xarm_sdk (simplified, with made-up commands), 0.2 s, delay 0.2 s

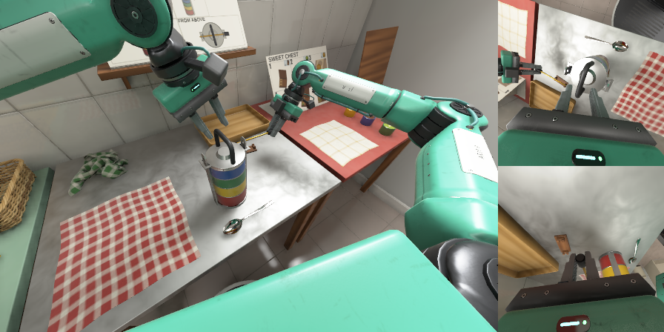R 603 -265 115, -8 49 -87, -98 -18 -1, 17. L 453 -49 275, 13 -31 -94, -37 86 -34, 35. Base. Camera 131 -26 483, 65 -21 -73, -30 -95 0
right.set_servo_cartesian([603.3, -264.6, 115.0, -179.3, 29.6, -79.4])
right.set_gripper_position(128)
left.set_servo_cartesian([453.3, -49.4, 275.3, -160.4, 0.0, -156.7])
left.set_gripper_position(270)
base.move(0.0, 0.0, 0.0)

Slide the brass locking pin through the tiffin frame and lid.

right.set_servo_cartesian([541.9, -292.1, 186.9, -179.5, 29.8, -73.1])
right.set_gripper_position(0)
left.set_servo_cartesian([500.6, -27.1, 281.7, -162.5, 2.1, -111.8])
base.move(-0.2, 0.0, 0.0)
